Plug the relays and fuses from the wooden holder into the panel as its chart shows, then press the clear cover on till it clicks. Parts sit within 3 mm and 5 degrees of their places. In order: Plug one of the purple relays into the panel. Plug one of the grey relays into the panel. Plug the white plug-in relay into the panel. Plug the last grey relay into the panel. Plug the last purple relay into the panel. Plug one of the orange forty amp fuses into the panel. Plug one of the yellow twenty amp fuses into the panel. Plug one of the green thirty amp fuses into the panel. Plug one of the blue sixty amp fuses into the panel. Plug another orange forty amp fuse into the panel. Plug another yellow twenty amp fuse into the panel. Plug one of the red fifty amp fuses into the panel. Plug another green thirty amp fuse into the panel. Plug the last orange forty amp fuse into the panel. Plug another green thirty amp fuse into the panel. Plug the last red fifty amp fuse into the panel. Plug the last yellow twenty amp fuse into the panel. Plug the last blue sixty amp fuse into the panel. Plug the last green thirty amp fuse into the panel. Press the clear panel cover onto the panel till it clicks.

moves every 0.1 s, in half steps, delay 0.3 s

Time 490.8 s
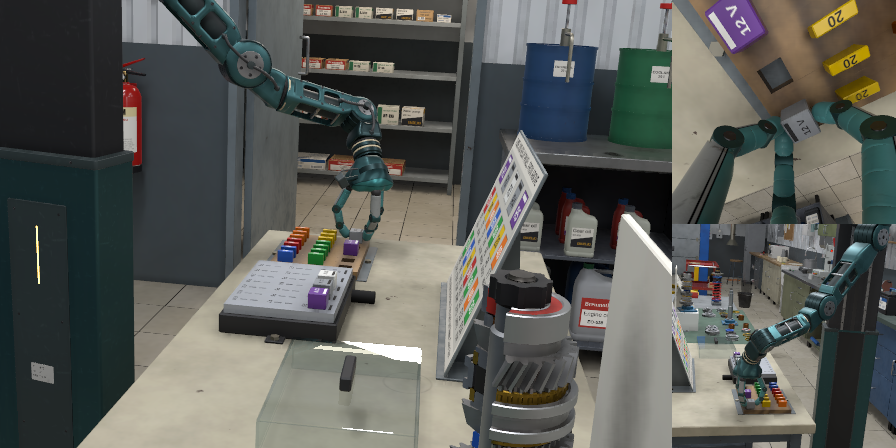C515 R519618666500600500463500593020t500492653i533519653m493504653e455535662

R496442482
R491438461
R487450431
R484470404i458476472
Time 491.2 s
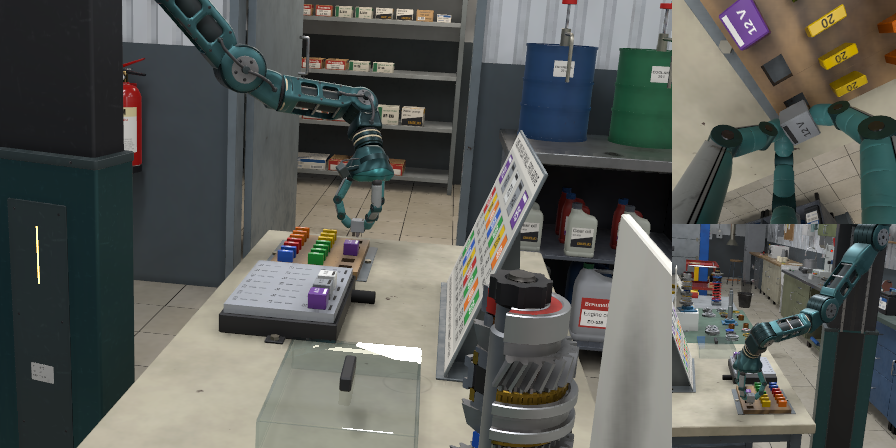C515 R519612666500600500463500593015t500495650i530518651m495503651e452538661

R482488390
R483496389
R483500389
R482500390
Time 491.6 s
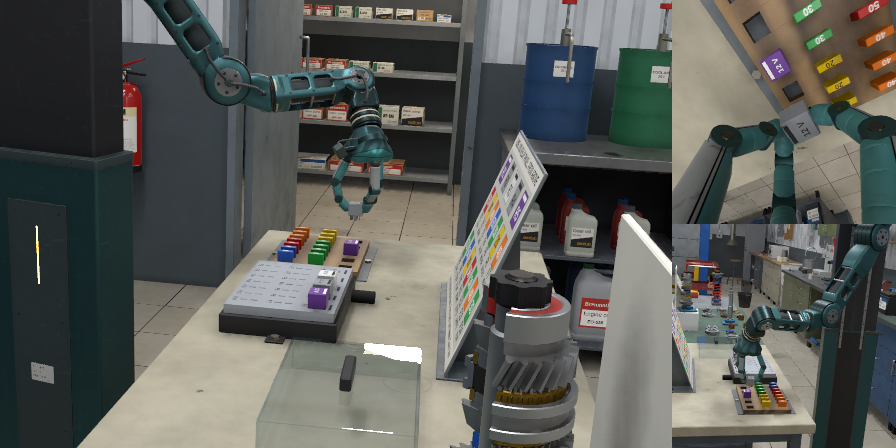C515 R516601652500600500463500593015t500495650i530518651m495503651e446544653

R480500391
R481500388
R481500388
R482498390
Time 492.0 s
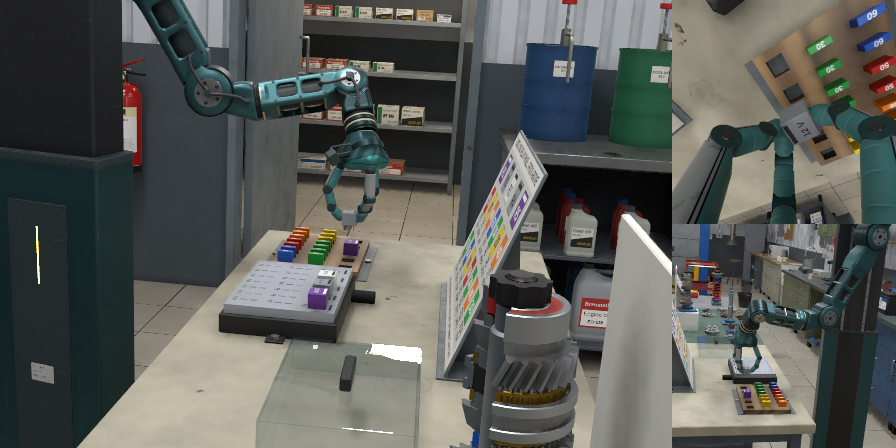C515 R513601628500600500463499593015t500495650i530518651m495503651e440547643

R483498394
R484500398
R486504410
R488510426
